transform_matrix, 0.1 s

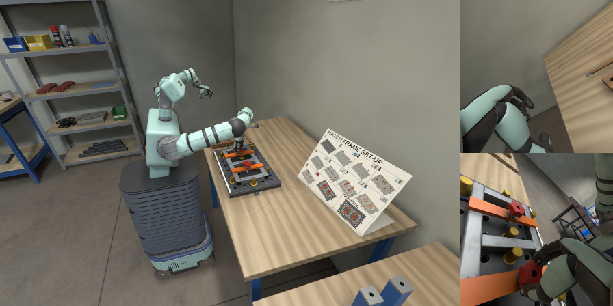R 466 -75 64, 0 0 -100, -74 -67 1, 33, tips 10 16 104, 20 61 105, 4 63 105. L 363 378 240, 0 -1 -100, -94 -34 1, 29, tips 13 -11 91, 13 -68 92, 5 -36 62. Base. Camera 163 -1150 762, 18 82 -54, 97 -25 -5
right matrix: 0.668 -0.744 -0.003 0.466 -0.744 -0.668 -0.005 -0.075 0.002 0.005 -1.000 0.064; gripper: 0.033; thumb: 0.010 0.016 0.104; index: 0.020 0.061 0.105; middle: 0.004 0.063 0.105
left matrix: 0.341 -0.940 -0.004 0.363 -0.940 -0.341 -0.006 0.378 0.005 0.006 -1.000 0.240; gripper: 0.029; thumb: 0.013 -0.011 0.091; index: 0.013 -0.068 0.092; middle: 0.005 -0.036 0.062
base: 0.000 0.000 0.000

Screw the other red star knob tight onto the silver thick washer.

right matrix: 0.349 -0.937 0.002 0.465 -0.937 -0.349 0.001 -0.074 0.000 -0.002 -1.000 0.063; gripper: 0.019; thumb: 0.016 0.047 0.093; index: 0.017 0.039 0.098; middle: 0.004 0.049 0.101
left matrix: 0.341 -0.940 -0.003 0.363 -0.940 -0.341 -0.008 0.378 0.006 0.006 -1.000 0.240; thumb: 0.012 -0.011 0.091
